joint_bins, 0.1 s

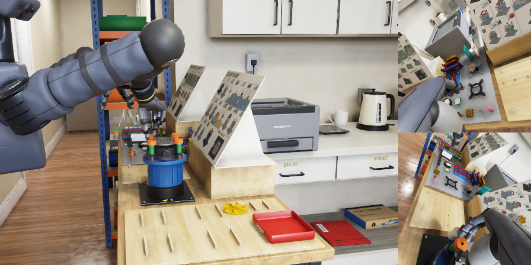R joints 120 37 -113 125 76 -45 52, 451 -29 193, 3 2 -100, 71 71 4, 18, tips 15 30 124, 24 63 125, 6 63 125, -10 42 57, -22 42 51. L joints 66 71 -42 126 70 -91 47, 472 304 240, 0 0 -100, -100 0 0, 96, tips 15 12 123, 21 -106 124, 4 -106 125, -13 -107 122, -28 -104 102. Torso joints 635. Base. Camera -62 -1149 446, 52 83 -20, 85 -53 -1

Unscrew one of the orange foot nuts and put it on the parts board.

122 131 132 120 155 132 79 9 128 128 128 128 128 128 128 128 128 128 128 128 128 128 128 128 128 128 128 128 128 128 255 128 128 128 128 128 128 128 128 128 128 128 128 128 128 128 128 128 128 128
